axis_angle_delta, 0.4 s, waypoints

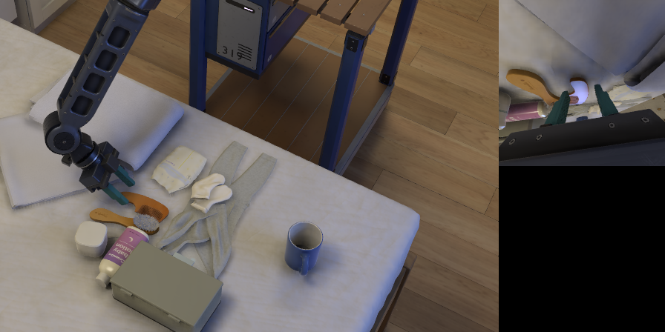R 950 -40 26, -20 58 -79, -95 -32 0, 47. Camera 1863 683 1548, -58 -26 -77, -48 87 7

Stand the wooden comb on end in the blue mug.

position: 0.0 0.0 -1.4
